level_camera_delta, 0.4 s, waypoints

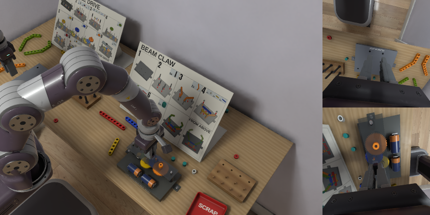R -35 936 556, 0 100 -1, -64 -1 -77, 11. L -603 873 899, 0 100 0, -77 0 63, 23. Base. Camera 1029, 0 78 63, 100 0 0

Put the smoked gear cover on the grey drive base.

R500502500500500501515 L500500500 B500500500
